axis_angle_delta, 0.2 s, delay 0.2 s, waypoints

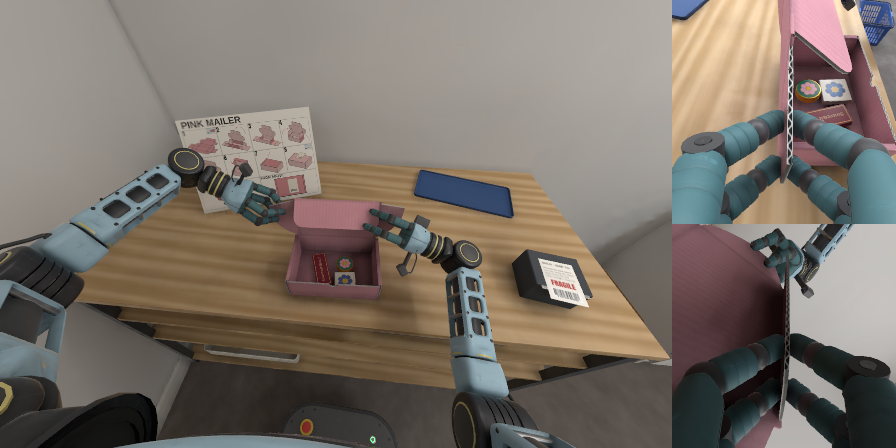R 514 -19 992, 20 95 24, -69 -4 72, 0, tips 19 -4 129, 19 8 131, -19 5 130, -19 -7 131. L 530 218 965, 7 -81 -58, -100 -9 1, 0, tips 19 7 130, 19 -5 130, -19 -7 129, -19 6 129. Base. Head 8 48. Camera 131 12 1395, 66 9 -74, 14 -99 0

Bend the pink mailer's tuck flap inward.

right position: -0.4 -0.1 0.7; rotation: -0.08 1.00 0.00 12.1; thumb: 0.0 0.6 -0.3; index: 0.0 -1.1 -0.7; middle: 0.0 -1.0 -0.6; ring: 0.0 1.0 -0.6
left position: 0.0 0.0 0.1; rotation: -0.72 -0.68 -0.08 0.6; gripper: 0.0; thumb: 0.0 -2.5 -1.6; index: 0.0 3.6 -2.8; middle: 0.0 3.5 -2.7; ring: 0.0 -3.3 -2.7
base: 0.0 0.0 -0.1
